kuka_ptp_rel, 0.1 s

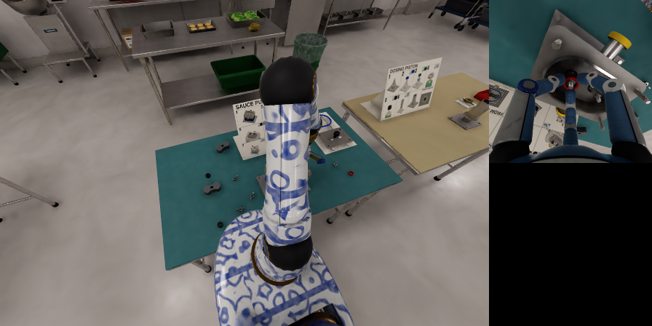R joints 6 30 -38 121 30 38 -155, 360 -240 144, -1 0 -100, 0 100 0, 22, tips 0 -18 146, 18 10 146, -16 9 146. Torso joints 595. Base. Head -20 54. Camera 8 126 809, 55 -20 -81, -34 -94 0

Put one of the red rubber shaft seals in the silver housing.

PTP_REL {A1 0.40, A2 0.56, A3 0.59, A4 0.11, A5 0.59, A6 -0.66, A7 -0.40}
GRIP(6.7)
